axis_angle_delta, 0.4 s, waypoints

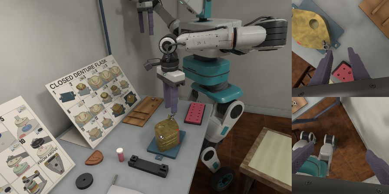R 310 -230 336, 0 0 -100, 0 -100 0, 128. L 461 295 104, 0 0 -100, 1 -100 0, 37. Base. Camera 786 852 497, -32 -83 -46, -91 41 -9

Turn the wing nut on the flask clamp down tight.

right position: 0.0 0.0 0.0
left position: 1.2 2.2 -0.1; rotation: 0.00 0.02 1.00 10.2; gripper: 3.8
base: 0.0 0.0 0.0
